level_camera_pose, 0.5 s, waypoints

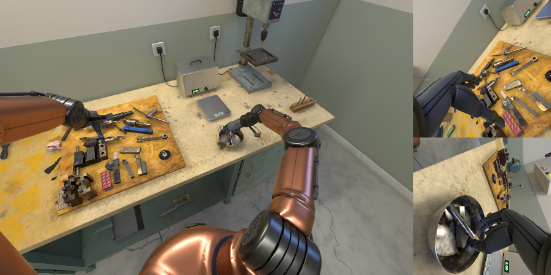R 136 729 636, -7 92 38, -98 0 -18, 29, tips 13 19 105, 18 60 105, 4 60 105, -10 60 102. L -379 463 411, 0 100 0, 43 0 -90, 81, tips 13 10 103, 18 -89 104, 3 -89 105, -11 -90 102. Camera 777, 0 77 63, 100 0 0
R534682409493592538402500482029t500500500i500500500m500500500r500500500 L405616353500600500543500410081t500500500i500500500m500500500r500500500

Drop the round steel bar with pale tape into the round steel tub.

R535659402493592538402500482044t500492500i500508500m499508500r500508500
